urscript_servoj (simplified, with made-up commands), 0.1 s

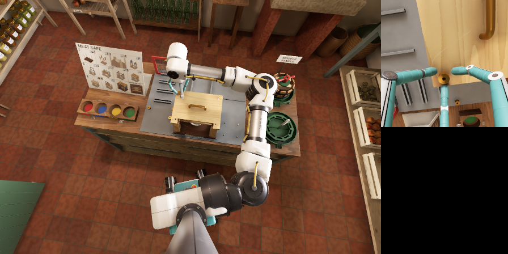R joints 94 31 -86 101 93 -94 -51, 593 -71 213, 0 1 -100, -52 85 1, 33, tips 0 -23 199, 19 11 199, -20 12 199. Torso joints 371. Base. Camera 56 -18 1070, 35 -7 -93, -21 -98 0
servoj([1.6411, 0.5353, -1.5065, 1.7570, 1.6209, -1.6376, -0.8925])
rq_move(207)
set_thumb([0.000, -0.023, 0.199])
set_index([0.019, 0.011, 0.199])
set_middle([-0.020, 0.012, 0.199])
set_torso([0.371])
set_base([0.000, 0.000, 0.0000])

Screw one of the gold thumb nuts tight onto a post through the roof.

servoj([1.6343, 0.5344, -1.4996, 1.7560, 1.6171, -1.6419, -1.5651])
set_middle([-0.020, 0.011, 0.199])
